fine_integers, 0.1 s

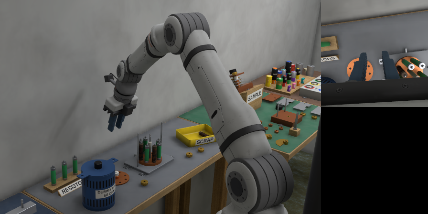R 650 -379 955, 30 -8 -95, -25 -97 0, 26. Camera -109 852 1603, 40 -84 -37, -90 -44 4
64995,-37860,95518,30337,-3898,4831,2642

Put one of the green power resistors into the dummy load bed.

67881,-32577,95312,30663,-3677,3712,2642
